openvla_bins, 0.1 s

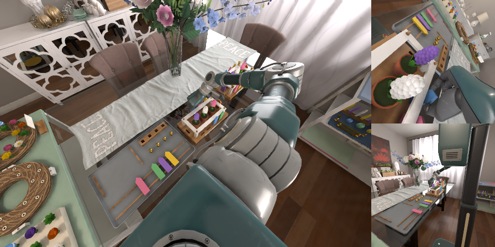R 48 -101 807, -15 31 94, -76 57 -32, 17, tips 14 24 125, 15 68 125, 6 45 63, -10 43 56, -22 41 51. Base. Head -46 60. Camera 755, 0 -49 -87

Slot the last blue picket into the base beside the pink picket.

129 129 129 128 128 128 5 128 128 128 128 128 128 128 128 128 128 128 128 128 128 128 128 128 128 128 128
